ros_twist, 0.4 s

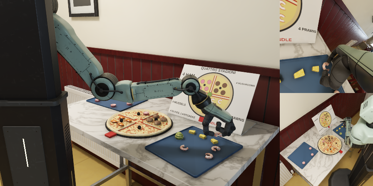R 26 -711 905, -1 -1 -100, -9 -100 1, 15, tips 22 32 128, 23 80 130, 8 54 76, -13 51 67. Base. Camera -917 -423 1390, 96 4 -29, 3 -100 -1

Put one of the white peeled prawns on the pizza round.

twist: {linear: {x: 0.076, y: 0.222, z: 0.006}, angular: {x: 0.00, y: 0.00, z: 0.36}}
gripper: {position: 0.000}
thumb: {thumb_x: 0.000, thumb_y: 0.000, thumb_z: 0.000}
index: {index_x: 0.000, index_y: 0.000, index_z: 0.000}
middle: {middle_x: 0.000, middle_y: 0.000, middle_z: 0.000}
ring: {ring_x: 0.000, ring_y: 0.000, ring_z: 0.000}
cmd_vel: {linear: {x: 0.000, y: 0.000}, angular: {z: 0.000}}
